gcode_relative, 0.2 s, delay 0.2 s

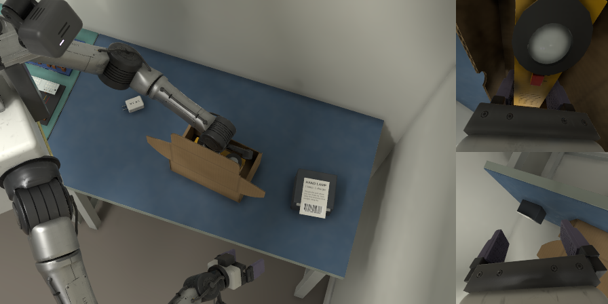R 440 -449 115, 85 16 -51, -47 66 -59, 94. L 496 -102 74, -9 11 -99, -79 -61 0, 54. Base. Camera 185 -723 1780, 20 33 -92, 90 -43 4

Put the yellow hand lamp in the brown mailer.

T2 G91 G1 X0.3 Y-0.2 Z-12.7 A0.0 B0.0 C0.0 S45.8
